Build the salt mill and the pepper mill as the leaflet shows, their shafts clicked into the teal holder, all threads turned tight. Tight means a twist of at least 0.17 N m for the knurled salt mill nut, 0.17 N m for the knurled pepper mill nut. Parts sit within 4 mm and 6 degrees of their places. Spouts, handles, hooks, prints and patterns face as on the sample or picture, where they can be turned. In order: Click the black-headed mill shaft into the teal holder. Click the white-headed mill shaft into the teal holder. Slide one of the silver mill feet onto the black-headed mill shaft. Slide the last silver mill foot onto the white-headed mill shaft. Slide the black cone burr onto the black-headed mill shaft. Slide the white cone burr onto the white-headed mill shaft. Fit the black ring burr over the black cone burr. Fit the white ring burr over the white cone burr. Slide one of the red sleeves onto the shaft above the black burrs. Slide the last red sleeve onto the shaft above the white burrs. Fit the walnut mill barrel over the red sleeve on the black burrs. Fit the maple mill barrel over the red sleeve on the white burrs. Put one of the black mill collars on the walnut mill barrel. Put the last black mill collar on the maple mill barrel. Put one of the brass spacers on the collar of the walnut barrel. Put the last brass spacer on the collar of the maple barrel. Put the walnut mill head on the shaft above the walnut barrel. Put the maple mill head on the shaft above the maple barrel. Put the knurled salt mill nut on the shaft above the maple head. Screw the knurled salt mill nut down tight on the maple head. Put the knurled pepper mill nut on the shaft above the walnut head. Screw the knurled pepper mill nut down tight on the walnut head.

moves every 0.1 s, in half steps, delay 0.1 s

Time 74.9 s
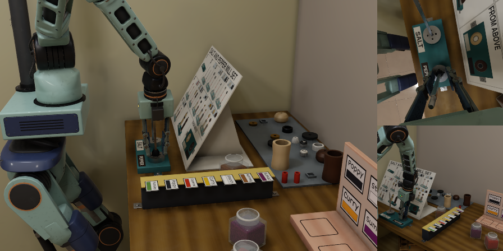C522 R475639552496598522598499520036e432503503

R498474500
R498446500
R498420502
R498402502
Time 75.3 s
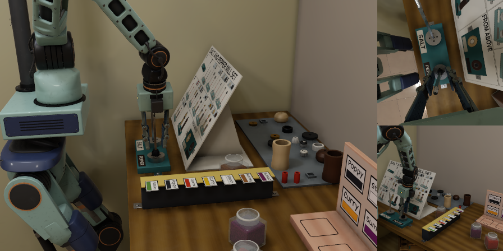C522 R475631552497598521598499520036e427500504

R498392502e418468518
R500388502500502502503e423476515
R515394506502512502500e442482518
R534402513504524501500e465482523
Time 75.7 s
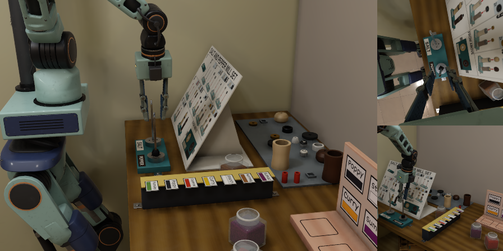C522 R476605553498598521599498517039e407491510

R558414522506532501500e498482529
R577426527506536501500
R585434530504538501500
R585440528504538499500
